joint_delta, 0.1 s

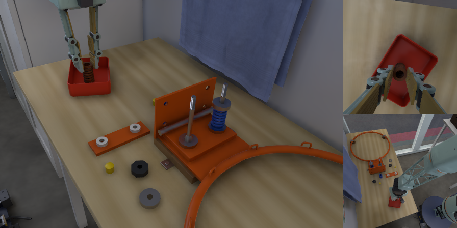R joints -67 42 118 0 20 68, 293 617 72, 0 0 -100, 1 100 0, 31. Torso joints 160. Camera 1007 358 465, -61 50 -62, 60 80 5

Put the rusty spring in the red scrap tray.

R500500500500500500516
